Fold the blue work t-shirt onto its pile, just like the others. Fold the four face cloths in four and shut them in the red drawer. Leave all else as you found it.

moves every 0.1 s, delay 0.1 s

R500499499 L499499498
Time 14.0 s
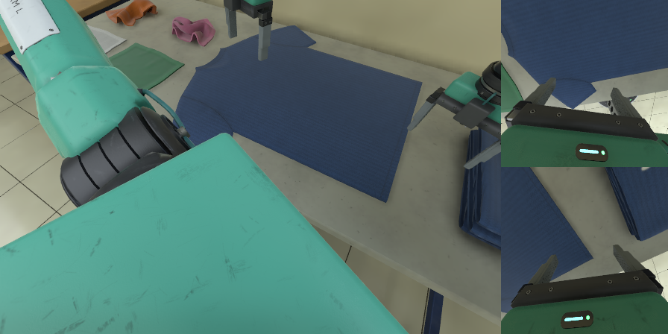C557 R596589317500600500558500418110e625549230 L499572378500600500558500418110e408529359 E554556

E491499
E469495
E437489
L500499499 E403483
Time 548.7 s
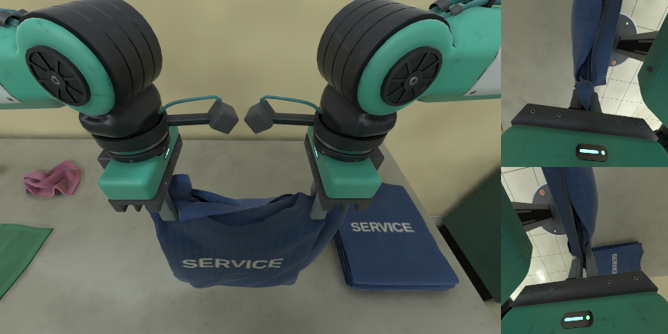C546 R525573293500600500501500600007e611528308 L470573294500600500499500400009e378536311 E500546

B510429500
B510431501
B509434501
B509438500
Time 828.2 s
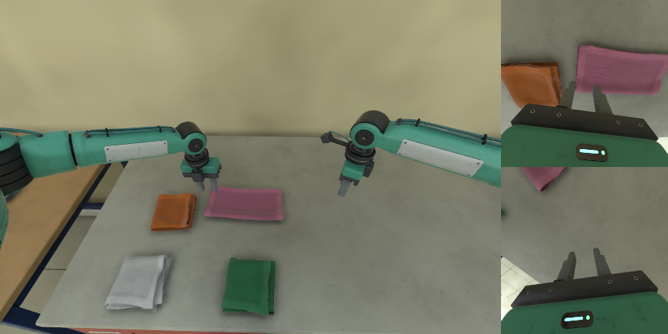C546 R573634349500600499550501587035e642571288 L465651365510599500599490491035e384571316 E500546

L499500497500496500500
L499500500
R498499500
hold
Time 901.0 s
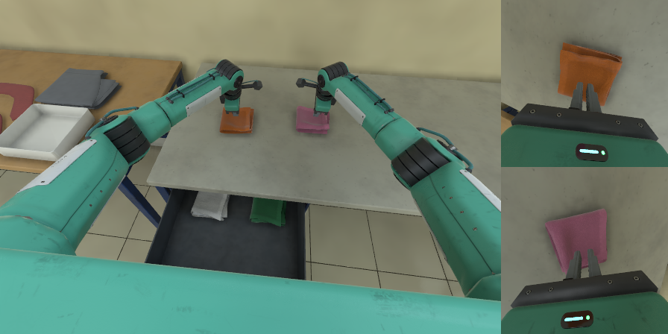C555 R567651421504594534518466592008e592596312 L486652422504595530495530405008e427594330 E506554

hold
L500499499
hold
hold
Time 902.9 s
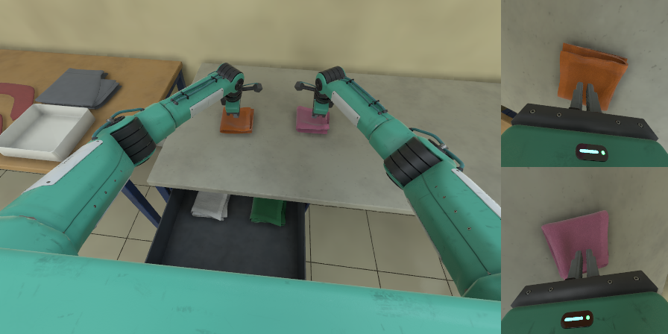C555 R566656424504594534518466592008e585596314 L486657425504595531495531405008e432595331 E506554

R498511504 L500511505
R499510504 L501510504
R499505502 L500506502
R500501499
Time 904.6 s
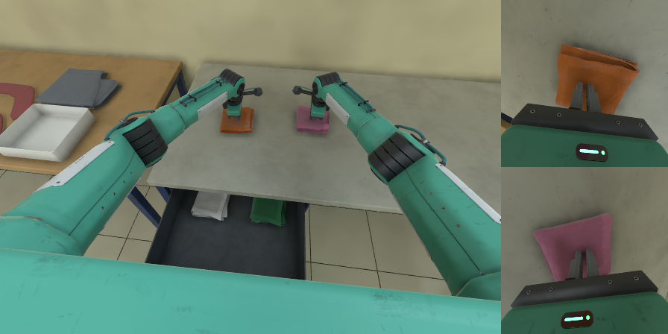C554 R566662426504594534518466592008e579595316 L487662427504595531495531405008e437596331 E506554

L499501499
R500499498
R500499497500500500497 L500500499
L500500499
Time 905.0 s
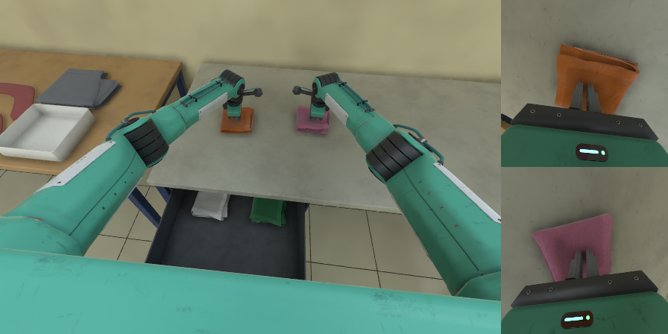C554 R566662427504594534518466592005e578595316 L487663428504595531495531405008e438596331 E506554

R500500498
R500500498500500500508
hold
hold
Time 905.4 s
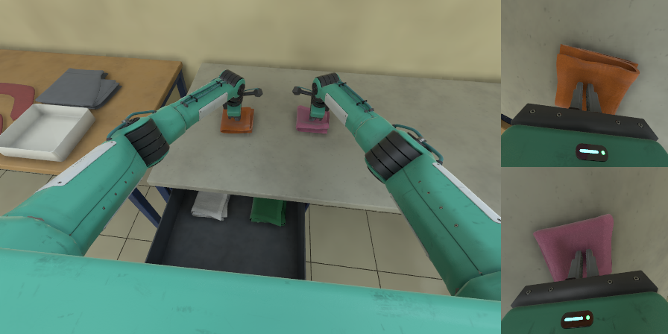C554 R566663427504594534518466592008e578594317 L487663428504595531495531405008e438596331 E506554

L500500499
L499500498
R499500495 L499500497
R497500493 L498500494
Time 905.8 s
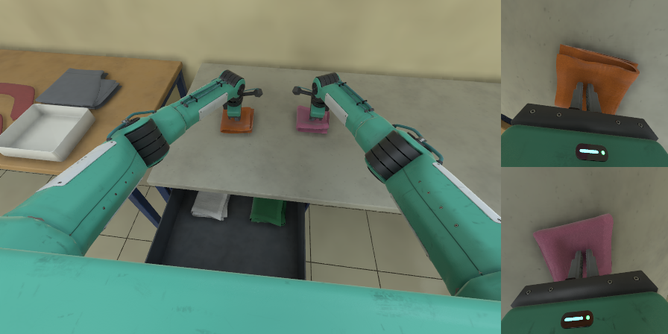C554 R566663427504594534518466592008e578594317 L487663428504595531495531405008e438596331 E506554

R496500490 L497500492
R494500487 L496501489
R492502484500499500500 L496501486500501500500
R491503482 L494502484
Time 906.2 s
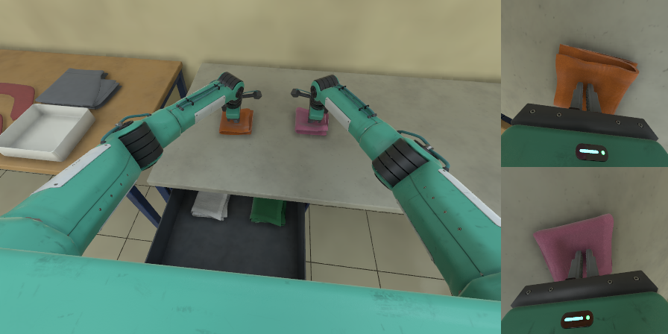C554 R564663423504594534517466592008e582598314 L486664425504595531494531405008e434598330 E506554

R489503480 L494503482
R487504478 L493504480
R486505476 L492504478
R485506474 L492505475499501500500
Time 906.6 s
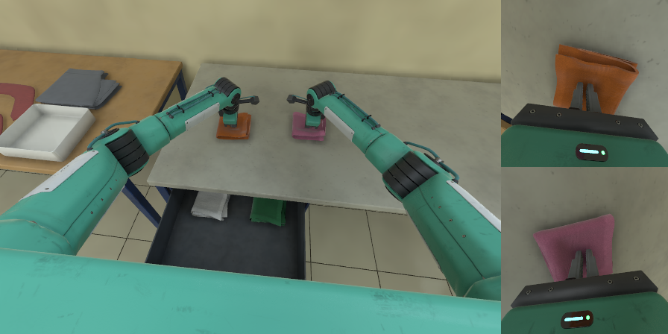C554 R560664416504594534517465592007e589603310 L483664418504595531494532405008e425601328 E506554

R485508472 L492506474
R484508471499499500500 L491507473
R483509469 L490508472
R482511468 L489509470
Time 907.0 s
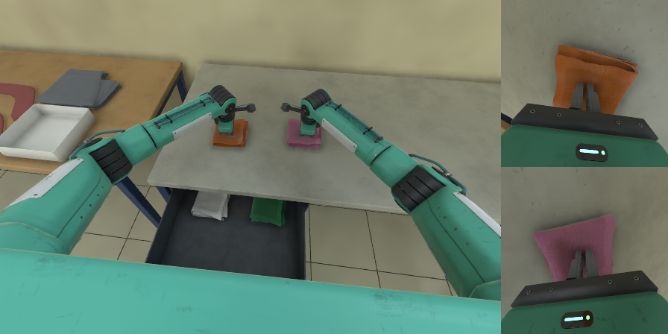C554 R553664406504594535516465592007e595608305 L480665408505595531493532405007e415605325 E506554

R482512466 L489510469
R481513465 L489510468
R481514464 L489511468498501500500
R480515464498499500500 L488512468
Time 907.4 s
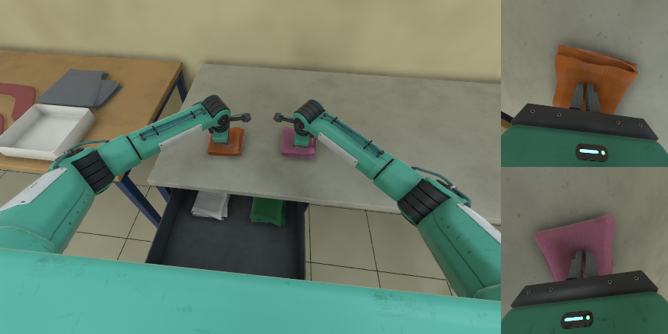C554 R545665392504593536516464592006e600615299 L476665396505595532493532406007e402608319 E506554

R480515464 L488512467498501501500
R480515463 L488513466
R481516463 L488513467
R481516463 L488513467
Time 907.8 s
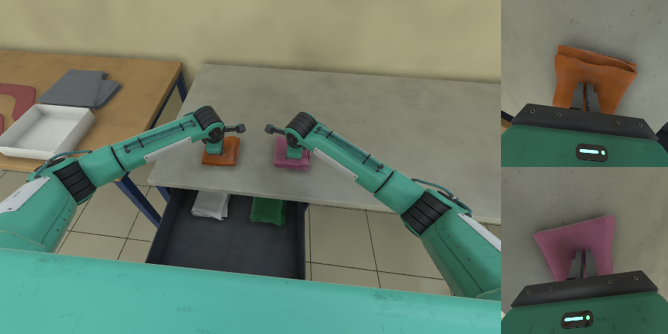C554 R538665381504593536515464592006e601618296 L472665385505595532492533406006e395609314 E506554

R481516464 L488514467
R481516465497499501500 L488514468498501501500
R482516466 L489514469
R483516467 L489513470
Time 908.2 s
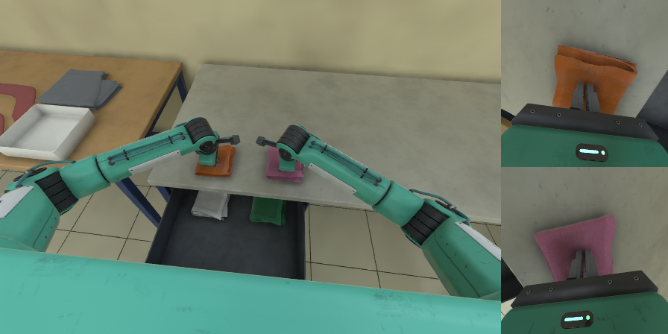C554 R530665367503593536515464592006e602623291 L467665373506594533491533406006e385610307 E506554

R484516468 L490513471
R485515470 L490513473
R486514472 L491513475
R487514474 L492512477497501501500
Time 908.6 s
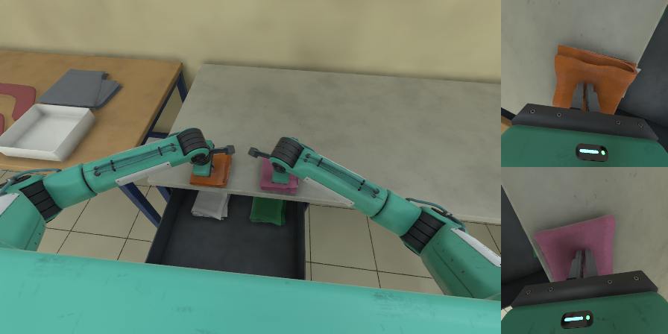C554 R525665358503593536515464592006e601625289 L464665364506594533491533406006e380610303 E506554

R488513476 L492511479
R490512479498499500500 L493511481
R492511482 L494510483
R494510486 L495509486
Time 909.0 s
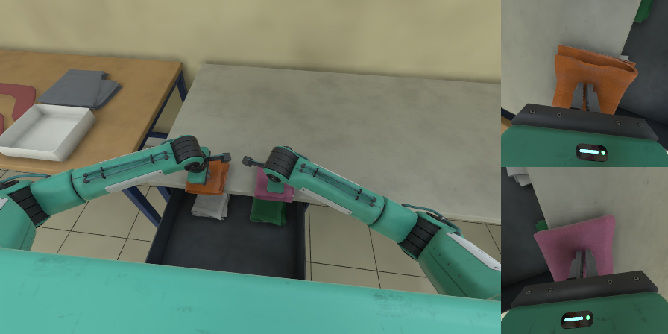C554 R521665350502593536514464592006e600627286 L462665357506595532490532406006e376609299 E506554

R496509489 L497508490498501501500
R498508492 L497507493
R499507494498499500500 L498506495
R499506495
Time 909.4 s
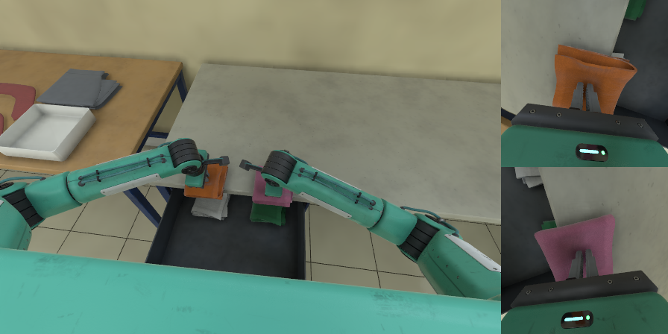C554 R519665347502594535514465593007e600628285 L461665354506595531489531406007e374609298 E506554

L499506497
hold
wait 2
R500506495 L499506495
R500505493 L499505492
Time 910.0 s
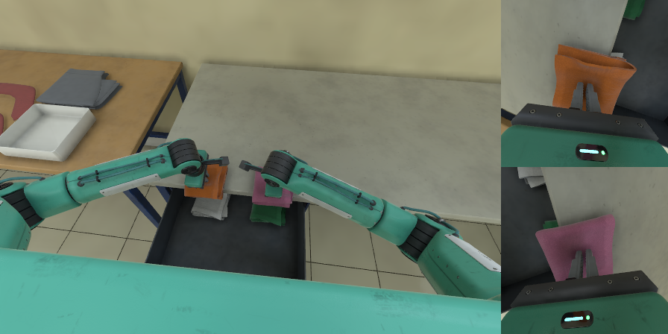C554 R519665346502594535513465593007e600628285 L461665354506595531489531406007e374609297 E506554

R500504491 L499504491
R500502492499500499507 L499501492500500500507
R500494493501501499500 L500494493501500501500
R500485494502501499513 L501486494503500501507
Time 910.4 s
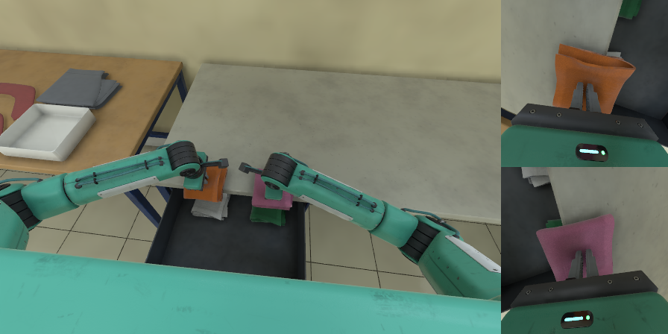C554 R519664344502594535513465593007e600629284 L461665351506595531489531406013e373608296 E506554

R500480495503501499500 L501481495504500501500
R500479495505501498509 L501479494505501501510
R500485491507500498500 L500485491508501501500
R499492487509500498510 L500492488511500500509
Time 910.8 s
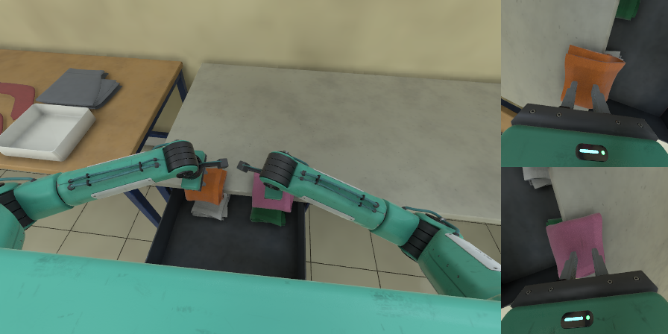C554 R519657341505592539514461591029e600628285 L461658349505593536488536407030e372607296 E506554

R499496482511500498500 L500497483512500498500
R498497479511499498509 L499498479512500498510
R498497477511499499500 L498498477512500498500
R498498476511500499510 L498498477512500499509
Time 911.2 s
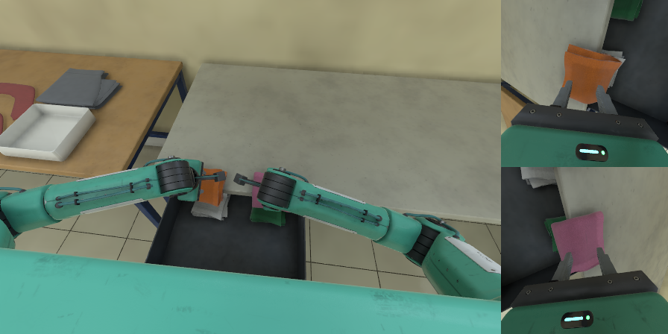C554 R518655335507585552512448585048e601629283 L460656343506586550488551415049e368608290 E506554

R498499477510500498500 L498499479512500499500
R499500480510500498504 L499499481512500498504
R499502484512500498500 L499502483513500498500
R499505486514500498504 L499504486514500498504
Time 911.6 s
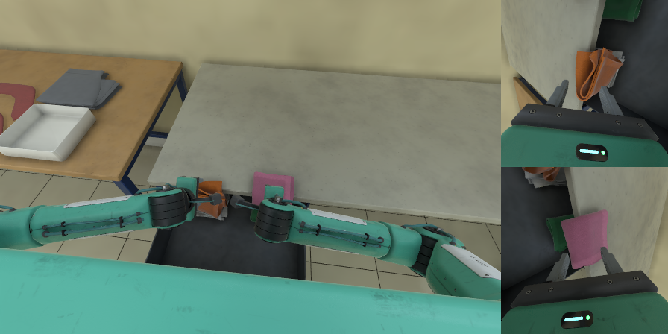C554 R517654325510575566510434574062e602632278 L459655333509574566490567426062e363610280 E506554

R499509487514499498500 L500508487514500499500
R500512488514499498504 L499512488514500499504
R500516488514500499500e501505491 L500517489514500498500
R499519489515500499504 L499520490515500498504e502511484
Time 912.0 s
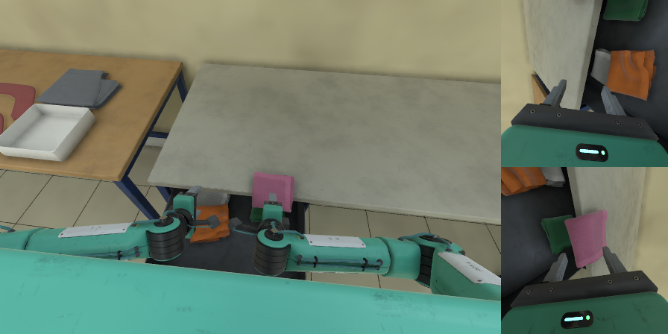C554 R517659321511560579507420559070e603635274 L459660328510560580492580441070e362614272 E506554

R499522491515500498500 L500522491515500498500
R500522492513500498500 L500521492514500499500
R500514494508500499500 L500514494509500499500
R500505497
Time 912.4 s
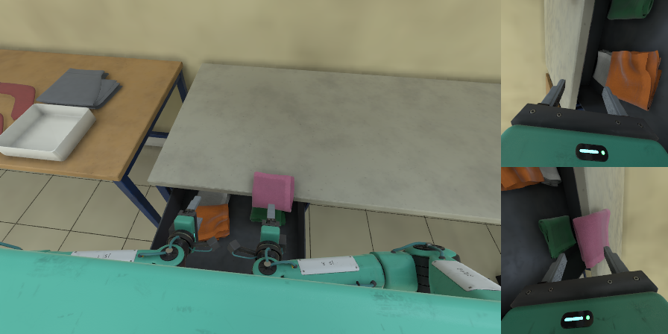C554 R516667317513543590505410542074e601638270 L458668325512542590494591458074e364619266 E506554

hold
hold
hold
hold
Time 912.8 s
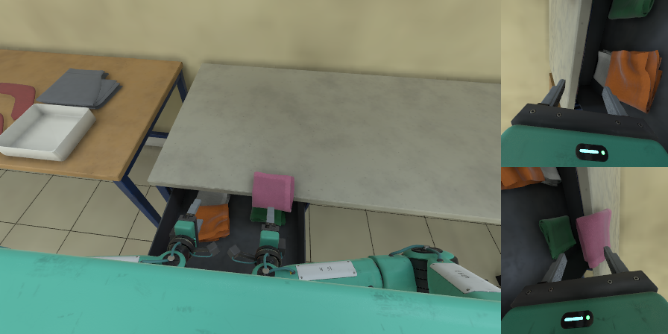C554 R516668317513542590505409542074e601638270 L458669325512541590495591459074e364619266 E506554

R502500500
hold
hold
hold
R500502501502499500505
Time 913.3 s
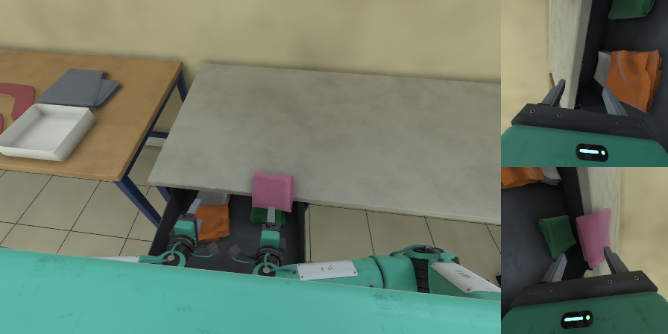C554 R516668317513542590505409542074e602638270 L458669325512541590495591459074e364619266 E506554

R500504504503499500510
R501505505504500500500
R501505506504500501506
R501504507504499500500
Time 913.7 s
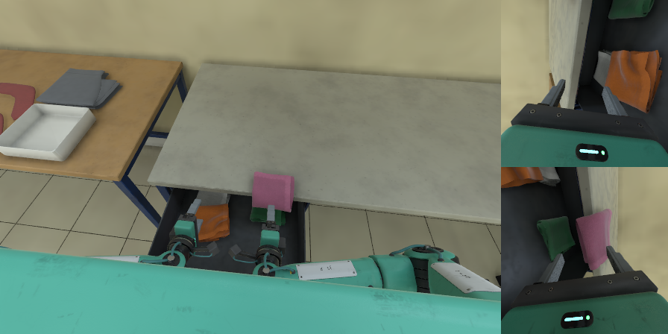C554 R516670319512538592505407538090e602638270 L458669325512541590495591459074e364619266 E506554

R501502508504499500500
R502501510503500500500
R502499514502500500500
R502499518502500500500e500494510
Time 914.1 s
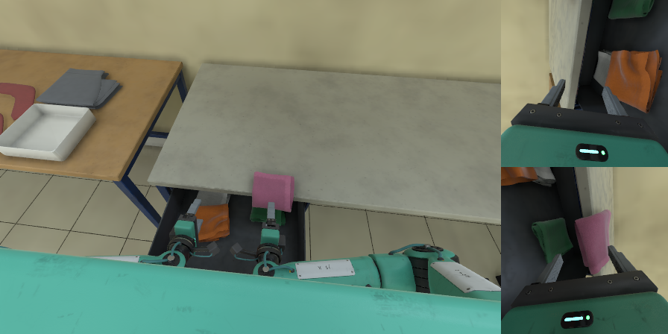C554 R517671324512533593504406533090e602637271 L458669325512541590495591459074e364619266 E506554

R502499520502500500500
R502499519502500500500
R502500518502500500497
R502499514 L501499499
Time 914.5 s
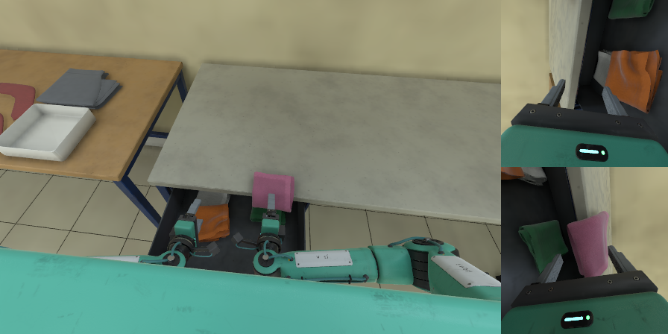C554 R518671332512531594504405530090e602635274 L458669325512541590495591459074e364619266 E506554

R502499509501500500488
R502499504
R501499501501500500488
R500498500
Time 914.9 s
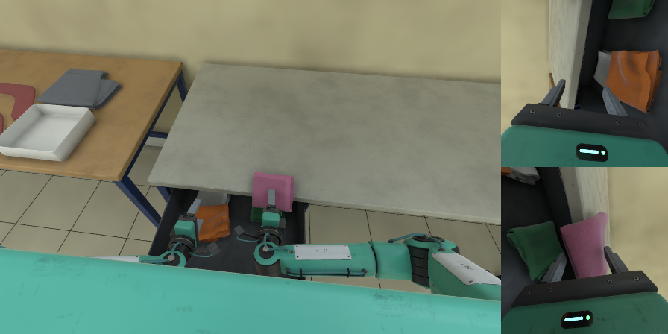C554 R518671336512530595504404529065e602634275 L458669325512541590495591459074e364619266 E506554

R500497500500500500490
R501496500500500500490
R501496499500500500490
R501495499500500500490
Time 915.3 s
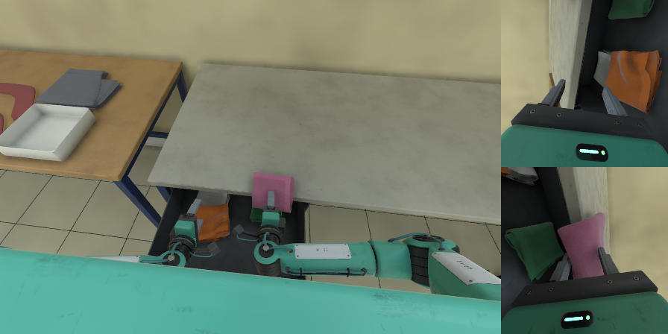C554 R518670336512529595504404529044e602634275 L458669325512541590495591459074e364619266 E506554

R501495500500500500490
R501496500500500500490
R500496500500500500490
R500496500501500500490
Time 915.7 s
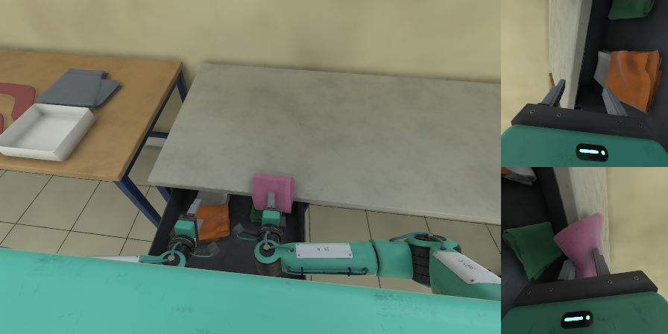C554 R518668336512530595504404529024e602634276 L458669325512541590495591459074e364619266 E506554

R500497499501500500490
R501498499500500500500
hold
R501499500500500500497
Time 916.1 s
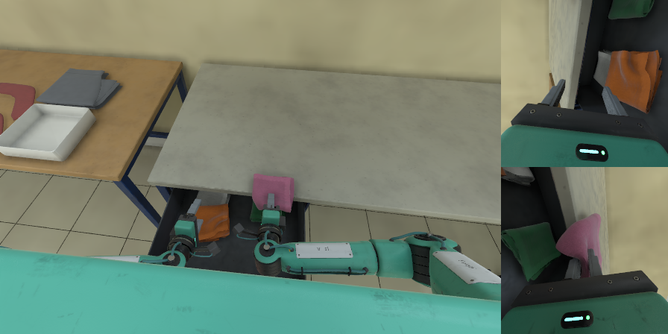C554 R518667336512529595504404529015e602634276 L458669325512541590495591459074e364619266 E506554

R500499499500500500492
R500499499500500500492
R500499499500500500494
R501499500500500500494
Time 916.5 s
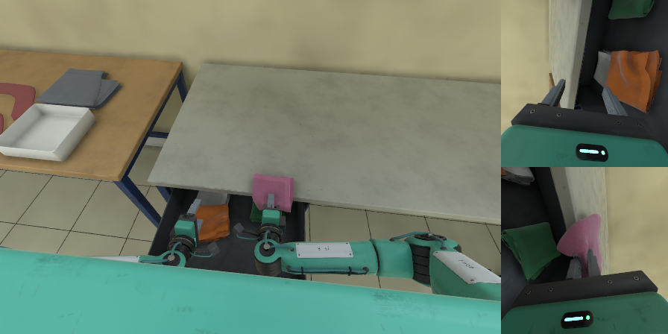C554 R518667336512529595504404529011e602634276 L458669325512541590495591459074e364619266 E506554

R501500500500500500494e500498504
hold
hold
R500500499
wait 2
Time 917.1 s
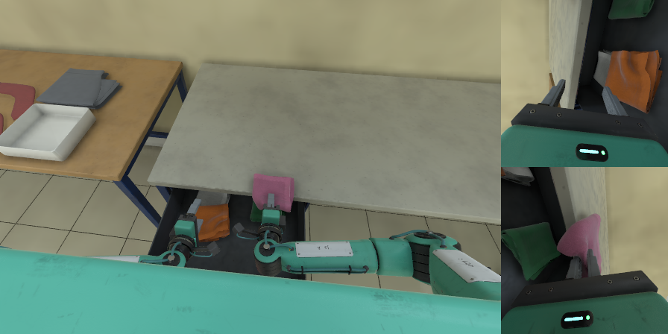C554 R518667336512529595504404529011e602633277 L458669325512541590495591459074e364619266 E506554

R501497495
R500495490499500501500
R500495487
R500495486499501500500
R499496484498500500500
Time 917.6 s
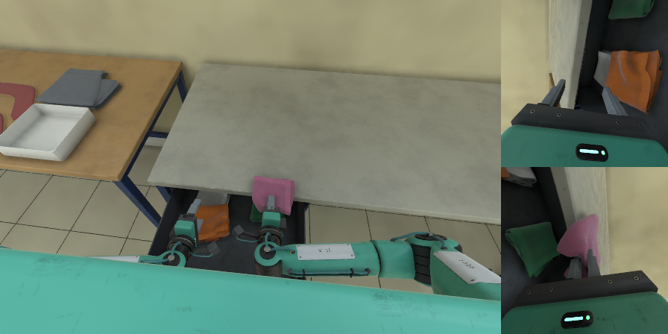C554 R518666332512530595504405530011e603634275 L458669325512541590495591459074e364619266 E506554

R498498482497500500500
R499499479497500500500
R498500477498500501500e499504494
R498499476498500501500e499503495
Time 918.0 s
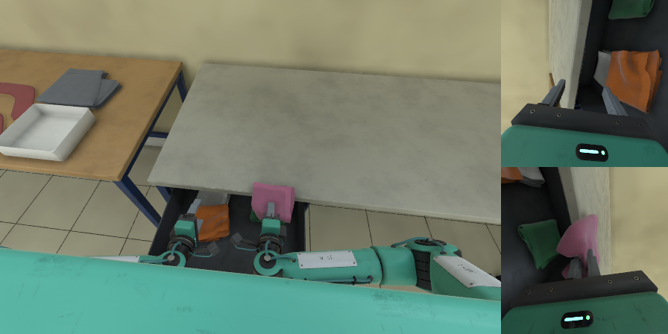C554 R517665325512534593504406534011e602636272 L458669325512541590495591459074e364619266 E506554

R498499477497500501500
R499500479497500500500
R499500482497500500500
R499500486497500500500
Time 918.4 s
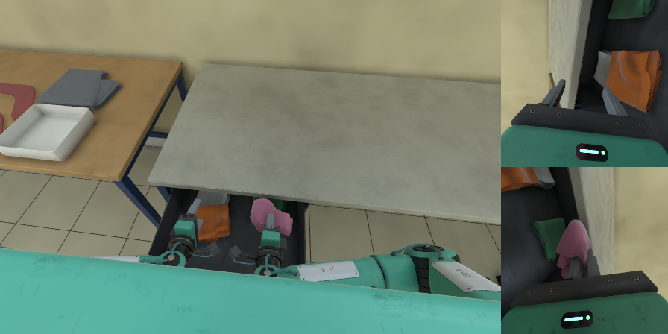C554 R516665316511538592505407538011e602638269 L458669325512541590495591459074e364619266 E506554

R500501490497501501500
R500507496495500501500
R500512499492500501500
R501518501490500501500
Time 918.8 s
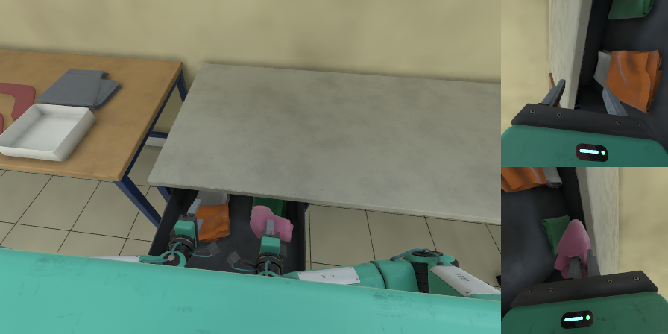C554 R516667313511542590506409542011e602639268 L458669325512541590495591459074e364619266 E506554

R501521501490500501500e502499500
R501521503492500501500e501499502
R501519505494500501500
R501517507495500501500
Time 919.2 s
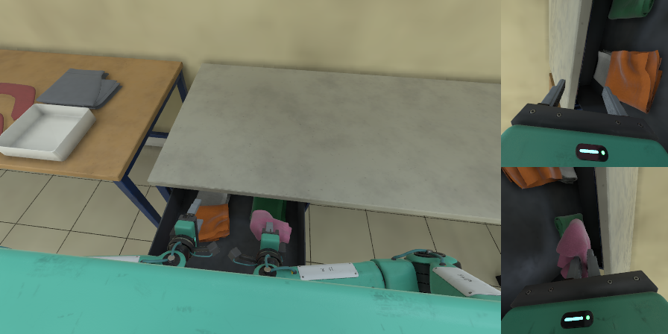C554 R516675314511554584507416553011e602639268 L458669325512541590495591459074e364619266 E506554

R501516509495500501500
R502516511495500501500
R502514512495500501500
R502508508
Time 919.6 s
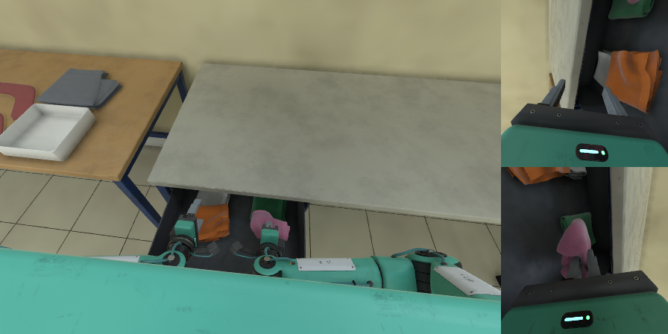C554 R516682318510559580508420559011e602638268 L458669325512541590495591459074e364619266 E506554

hold
hold
R500499499
hold
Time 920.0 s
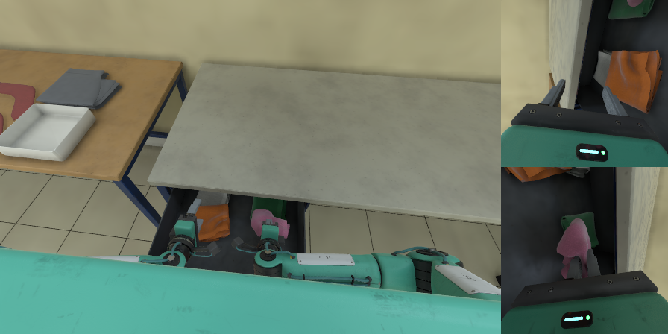C554 R516684320510562578509421561011e602638268 L458669325512541590495591459074e364619266 E506554

hold
hold
R500499499
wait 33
R501502510499499500500
R502506519498499500500
R503508520497500500500e499494511
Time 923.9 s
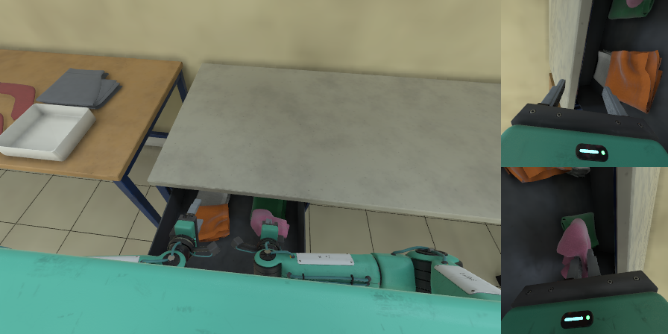C554 R516685322510562578508421561011e602638269 L458669325512541590495591459074e364619266 E506554

R502509513497500500500
R501510505496499500500
R501512499495500500500
R501513497495500500500
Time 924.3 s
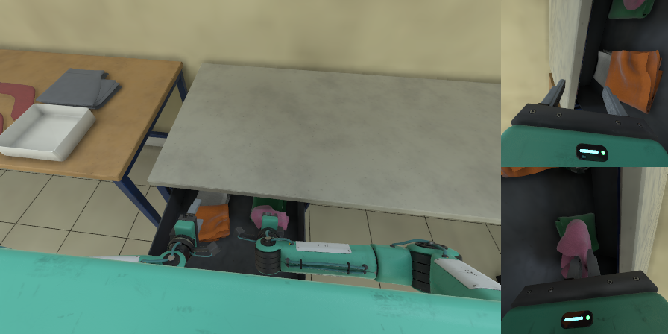C554 R517689328509566575508425565011e602636272 L458669325512541590495591459074e364619266 E506554

R500513495495500501500
R500510493494500501500
R499507489492500501500
R499505486492500501500
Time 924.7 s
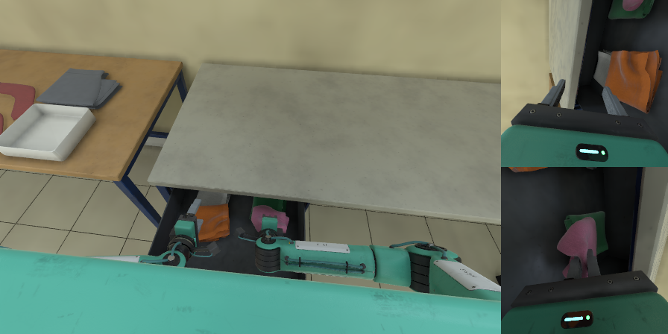C554 R517694326509571570509429570011e602637271 L458669325512541590495591459074e364619266 E506554

R499505482492500501500
R499505480492500501500
R499505481491500501500
R499505482491500501500e501500500
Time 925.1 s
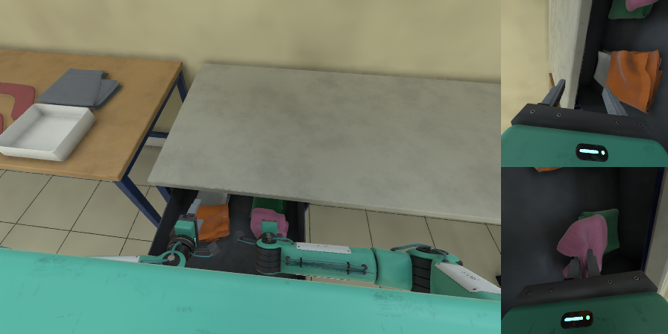C554 R516697320508578562509438578011e602638269 L458669325512541590495591459074e364619266 E506554

R499505483490500501500
R499505484489500501500
R499505484489500501500
R499505484490500501500
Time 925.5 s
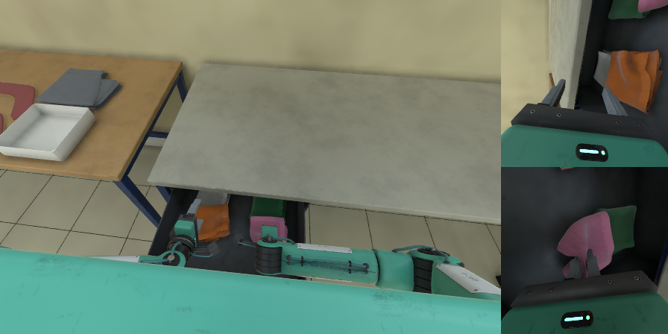C554 R516699313507586550510450586011e602638269 L458669325512541590495591459074e364619266 E506554

R499505485490500501500
R500505486490500501500
R500504487491501501500
R499504488492501501500
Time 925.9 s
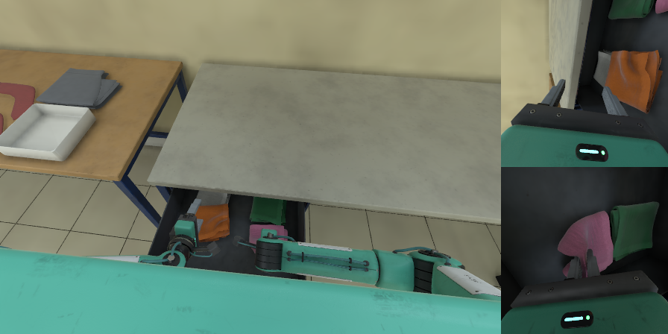C554 R515702306505593536511464593010e602638267 L458669325512541590495591459074e364619266 E506554

R499504488492500501500
R499504489492500501500
R500503490492500501500
R500501494495500501500
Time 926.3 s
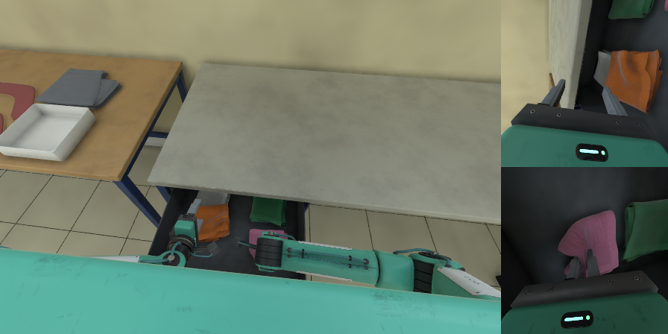C554 R514703302504597525512475596010e602639267 L458669325512541590495591459074e364619266 E506554

hold
hold
hold
R501501505503500500500
R501502511508500499500
